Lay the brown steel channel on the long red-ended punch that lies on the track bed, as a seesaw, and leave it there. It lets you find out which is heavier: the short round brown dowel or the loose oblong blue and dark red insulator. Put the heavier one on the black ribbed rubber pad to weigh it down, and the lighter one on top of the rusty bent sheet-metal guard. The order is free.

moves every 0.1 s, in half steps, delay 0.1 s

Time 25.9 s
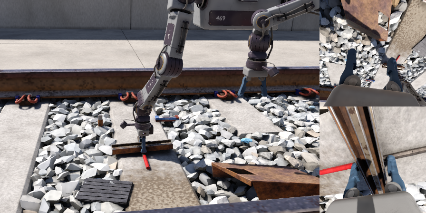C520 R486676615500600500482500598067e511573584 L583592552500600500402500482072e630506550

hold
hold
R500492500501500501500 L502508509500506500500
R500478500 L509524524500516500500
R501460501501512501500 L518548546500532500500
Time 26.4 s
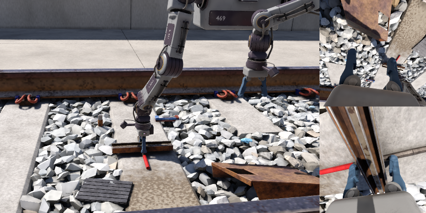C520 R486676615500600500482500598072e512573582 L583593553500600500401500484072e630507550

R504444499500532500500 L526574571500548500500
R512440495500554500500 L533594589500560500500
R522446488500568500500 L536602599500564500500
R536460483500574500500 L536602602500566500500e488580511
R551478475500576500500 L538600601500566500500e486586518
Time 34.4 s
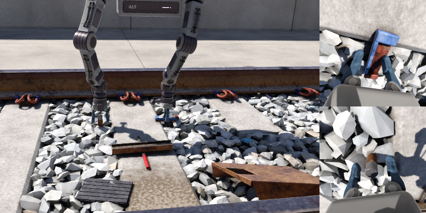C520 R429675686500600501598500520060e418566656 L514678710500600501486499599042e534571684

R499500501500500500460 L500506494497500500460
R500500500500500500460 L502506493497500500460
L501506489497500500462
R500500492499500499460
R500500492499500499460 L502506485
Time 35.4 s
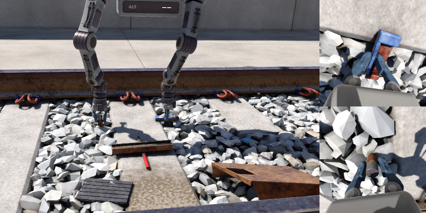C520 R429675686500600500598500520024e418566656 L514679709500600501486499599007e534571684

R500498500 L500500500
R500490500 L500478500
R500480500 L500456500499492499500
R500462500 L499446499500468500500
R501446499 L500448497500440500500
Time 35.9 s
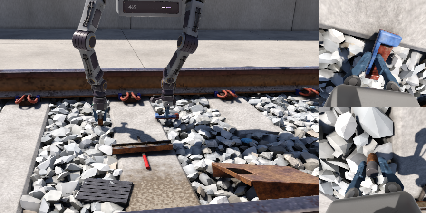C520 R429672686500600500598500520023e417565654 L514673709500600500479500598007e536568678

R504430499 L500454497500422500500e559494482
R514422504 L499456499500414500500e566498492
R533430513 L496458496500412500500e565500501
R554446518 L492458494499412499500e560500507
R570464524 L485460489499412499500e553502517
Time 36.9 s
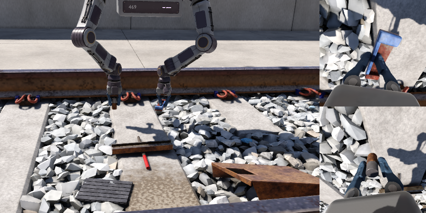C520 R448653692500600499598500520023e419561648 L509657705501600500401501511007e557569681

R526498508 L479498486500452500500
R518500505 L486500491499468499500
L492500494500482500500
hold
R500498500
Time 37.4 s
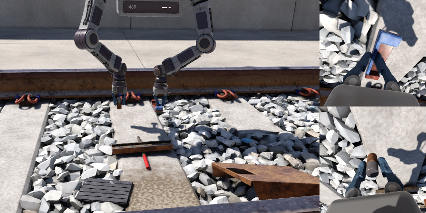C520 R452653693500600499598500520023e421564650 L505657702501600500402501481007e557571686

hold
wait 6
B503500500
B511499500
B522499500
B533498500
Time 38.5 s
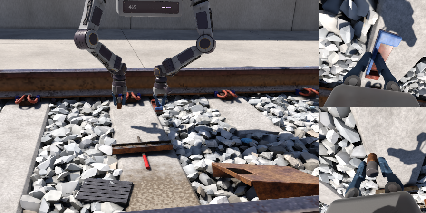C520 R453653693500600499598500520023e422564648 L505657702501600501402501480007e558571684

R502500482500500500500 B543497500
B551496501
B557495501
B562495500
B564495500
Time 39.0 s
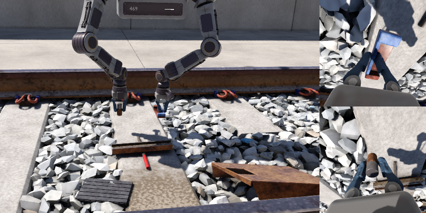C520 R456654667500600499598500520023e424564624 L508657676501600501402501480007e560571660

B564495501
B563495501
B559496500
B553496500
B546496500
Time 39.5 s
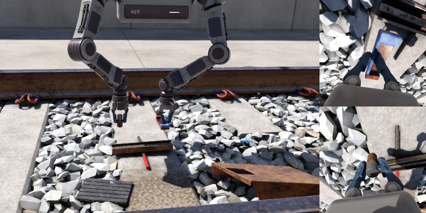C520 R460653631500600499598500520023e429564589 L512657641501600500402501480007e565571626

B537497500
B526498500
B515499501
hold
hold
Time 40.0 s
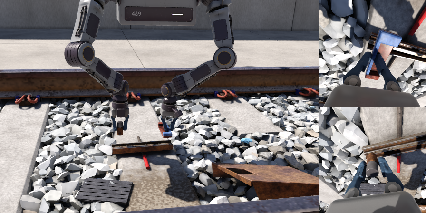C520 R462653612500600499598500520023e431564570 L515657622501600501402501480007e567571607

hold
hold
hold
hold
hold
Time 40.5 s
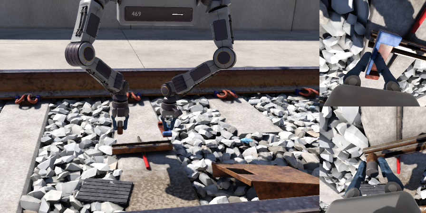C520 R462654614500600499598500520023e431564571 L514657624501600501402501480007e567571608

hold
R500514494 L500514494
R502528485501502499500 L502528482499502501500
R503542479 L503540473
R502544482501502499500 L503544476
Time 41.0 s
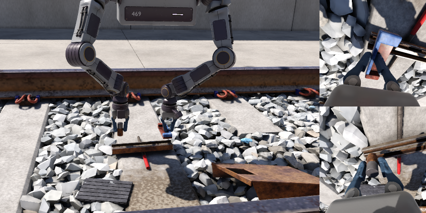C520 R462657612500600500598500519023e432564571 L515660622501600500402501481007e565571607

R502542487 L501542486
R500534497501502501500 L500534497501502501500
R500524500 L500524500
R500514500 L499514499
R500506497 L500508497
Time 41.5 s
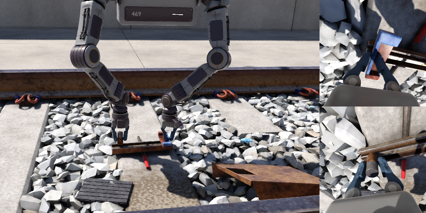C520 R462665610500600500598500518023e435566574 L515668619500600501402500481007e560572607

hold
R500500500
hold
hold
hold
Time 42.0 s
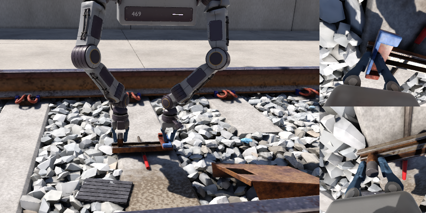C520 R462666610500600500598500518023e435567574 L515669619500600500402500482007e560572607

hold
R500500500500500500528 L500500500500500500515
hold
hold
hold
hold
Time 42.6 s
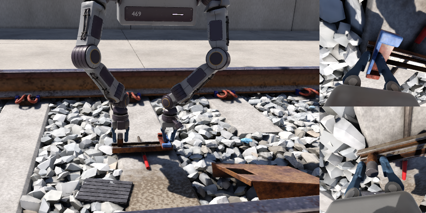C520 R462666610500600500598500518036e435567574 L515668619500600500402500482016e560572607

hold
hold
hold
R499496499 L500496500
R499490499 L500486500
R499484499 L500474500
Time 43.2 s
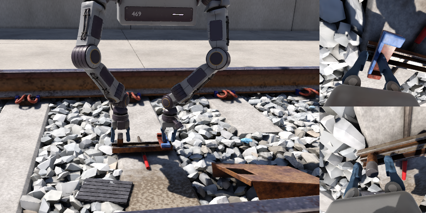C520 R462666610500600500598500518052e435567574 L515668619500600500402500482022e560572607

R500480500 L500466500
R501480501 L501468499
R501486501 L501474499
R500492500 L499482499
hold
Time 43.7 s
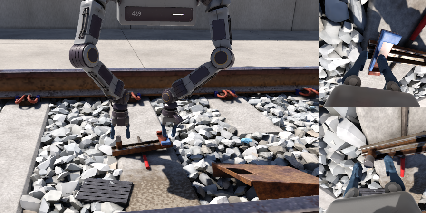C520 R462662610500600500598500518052e434565572 L515662619500600501402500482022e564570605

L500496500
hold
hold
hold
hold
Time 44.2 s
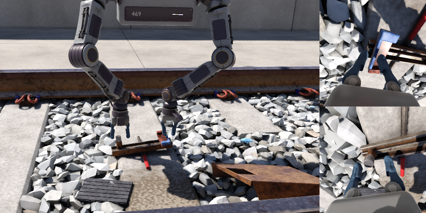C520 R462662610500600500598500518052e434565572 L515660619500600500402500482022e565570605

hold
hold
hold
R501498501
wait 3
R499508501500500494508 L491496502500500492520
R497514503502500490500 L486492505502500485500
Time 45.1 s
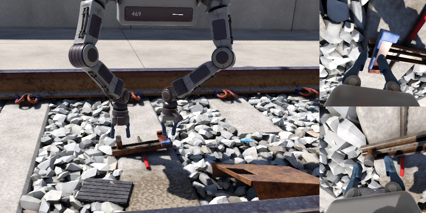C520 R462661610500600500598500518052e434565572 L515660619500600501402500482022e565570605

R494520502502500485500 L483498505504500483500
R493522501504500483500 L487510506502500485500
R494522500502500487500 L496520504502500490500
R497520500500500492500 L501522501
R499518501 L506520500
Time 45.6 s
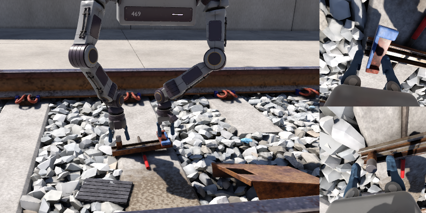C520 R461666611510599502598490518060e434565573 L512662620511599502402511482042e557572608

R500516500 L504518502
R497510500
hold
L499500499
hold
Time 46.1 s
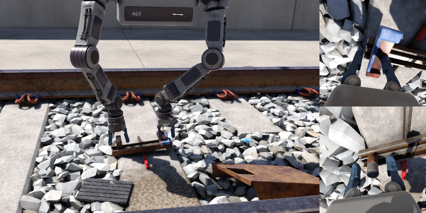C520 R461669611511599502598489518060e434566574 L513665620511599502402511482042e555572608

hold
R500500500500500500460 L501500499500500500460
R500500500500500500460 L500500500500500500460
R500500500500500500460 L500500500500500500460
R500500500500500500460 L500500500500500500461
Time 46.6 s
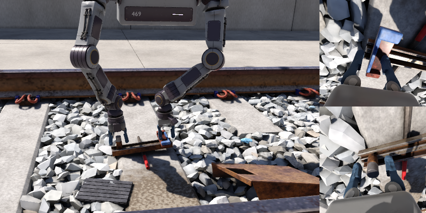C520 R461669611511599502598489518049e434566574 L513665620511599502402511482036e555572608

R500500500500500500460
R500500500500500500463
hold
hold
hold
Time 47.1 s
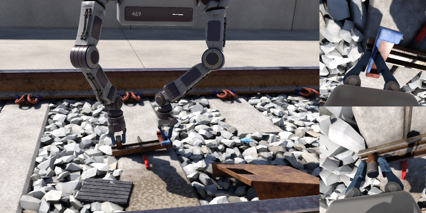C520 R461669611511599502598489518024e434566574 L513665620511599502402511482007e555572608

hold
R500498500
R500494500 L500496500
R500490500 L500490500
R500488500 L500488500
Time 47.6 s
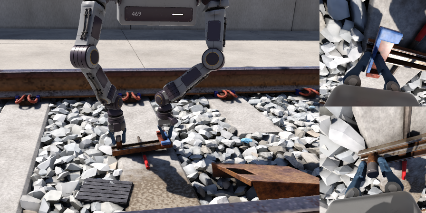C520 R461668611511599502598489518023e434566574 L513664620511599502402511482007e555572608

R500486500 L500488500e511500506
R500488500 L500490500
R500488500 L499490501
R500490500e489498497 L500492500
R500492500 L500488500
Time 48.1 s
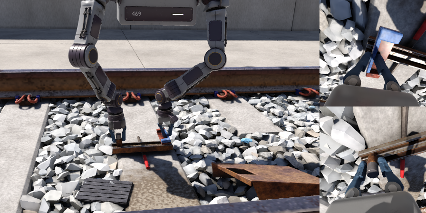C520 R461665611511599502598489518023e433565573 L513662620511599502402511482007e557572609

R499488501 L497472500
R497480500 L496448498500498500500
R496466498 L499412496496490501500
R491454492 L509388486493480504500
R474456480500498503500 L550398466488472505500
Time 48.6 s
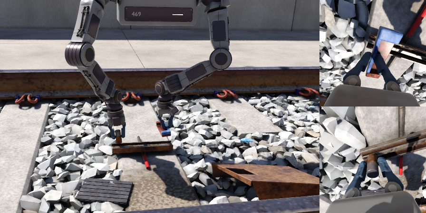C520 R460661611511599502598489518023e431564571 L512650620509600502403510478007e562572610

R457466466500498506500 L594428449487470506500
R445480453500498506500 L625462439487468506500e631442496
R441490446498500507500 L638482436488468505500e636418478
R438496443498500507500 L640494434490468506500e629404482
R435500445500500508500 L637496437488468508500e613400498
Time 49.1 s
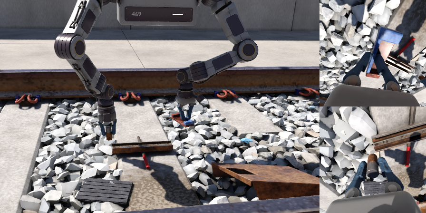C520 R450655602507600501598492519023e424556564 L535638608505600495411502455007e587564613

R436500450500498508500 L635498438488468508500e595404517
R440500454498498507500 L635498438488470508500e576414531
R448498460 L635498436488470508500
R455498465498500504500 L634498434488470508500
R463498471500500506500 L621498440487472506500
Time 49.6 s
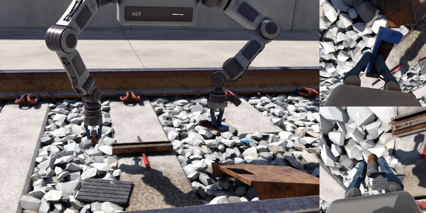C520 R436655592503600501598497520023e418549560 L565637594501599487424492435007e607544616

R470500476 L603498451488476505500
R480500483500500503500 L574498466493482504500
R486500491 L548500479
R492498497 L523500487499494501500
R496498498
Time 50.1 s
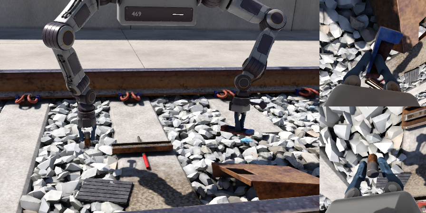C520 R431655587500600501598500520023e416547559 L584637584499598482435486426007e612535620

hold
hold
hold
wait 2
L500500500 B507502500
B519505500
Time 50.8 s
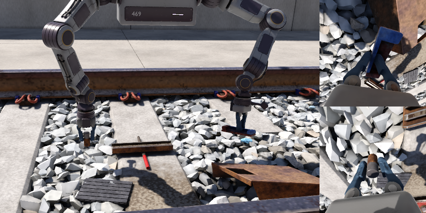C520 R431655587500600501598500520023e416546558 L584637584499598481435485425007e613535619

B533509500
B544512500
B552514500
B556515500
B558516501
